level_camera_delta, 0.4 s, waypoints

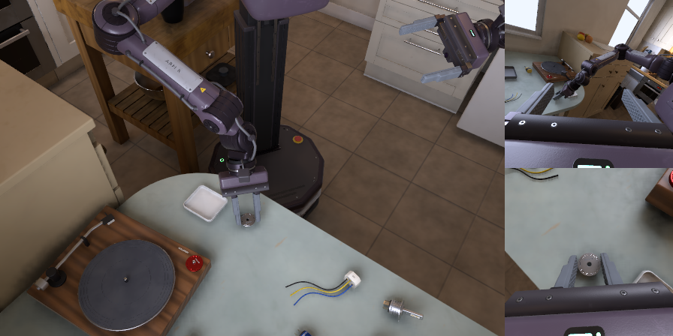R -7 858 529, 11 85 -52, -98 0 -21, 37. L 336 503 700, -97 13 -21, -24 -29 93, 110. Camera 882, 0 78 62, 100 -1 0

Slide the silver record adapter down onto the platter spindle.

R477430483500508500463 L500500501500500500500
